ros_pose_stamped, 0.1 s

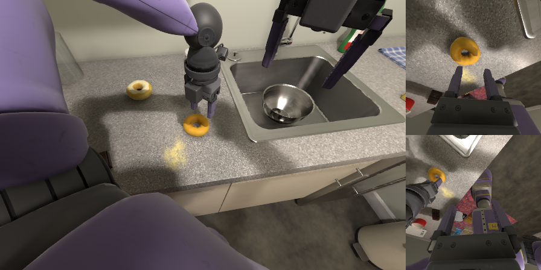R 323 56 269, 0 0 -100, 0 -100 0, 68. L 328 213 96, -1 0 -100, 0 -100 0, 40. Camera 100 45 381, 47 34 -82, 59 -81 0
right_pose: {position: {x: 0.3229, y: 0.0562, z: 0.2688}, orientation: {x: 1.000, y: 0.000, z: -0.001, w: 0.001}}
right_gripper: {position: 0.0680}
left_pose: {position: {x: 0.3281, y: 0.2130, z: 0.0964}, orientation: {x: -1.000, y: -0.001, z: 0.003, w: 0.001}}
left_gripper: {position: 0.0400}

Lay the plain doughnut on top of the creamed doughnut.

right_pose: {position: {x: 0.3229, y: 0.0559, z: 0.2687}, orientation: {x: 1.000, y: 0.000, z: 0.000, w: 0.000}}
left_pose: {position: {x: 0.3277, y: 0.2116, z: 0.0765}, orientation: {x: -1.000, y: -0.001, z: 0.000, w: 0.000}}
